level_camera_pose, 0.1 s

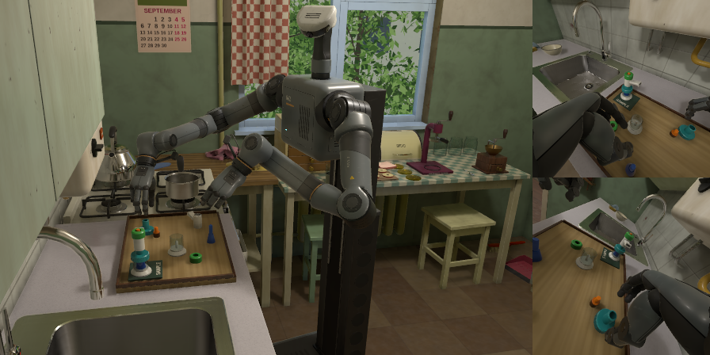R -385 620 1458, 1 100 -3, -13 -3 -99, 59, tips 17 9 124, 27 84 125, 6 85 125, -13 40 67. L -165 548 1341, -46 80 38, 39 -20 90, 13, tips 17 -24 123, 25 -63 124, 6 -44 74, -13 -40 66. Camera 726, 1 33 94, 100 -2 0
R404655615501600497487497401059t500500500i500500500m500500500r500500500 L459637585454580538539480590013t500500500i500500500m500500500r500500500

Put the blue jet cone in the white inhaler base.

R403660614501600496496496400059i500501500 L460640587454580538539480590003t500490498i499507498m500500498r500499498
